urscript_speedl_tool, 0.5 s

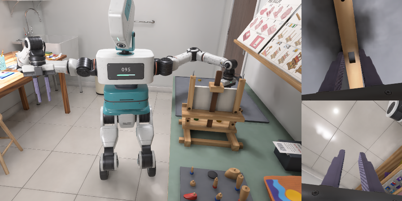R -498 453 917, 5 99 -13, 93 0 37, 30. L 498 610 1250, 0 100 0, -79 0 -62, 31. Base. Camera 1379, 1 44 90, 100 -3 0

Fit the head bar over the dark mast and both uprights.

speedl(in_tool([0.000, 0.000, 0.000, 0.00, 0.00, 0.00]), a=5) # right
rq_move(194) # right
speedl(in_tool([0.002, 0.005, -0.055, 0.00, 0.00, 0.00]), a=5) # left
rq_move(252) # left
set_base([0.000, 0.000, 0.000])
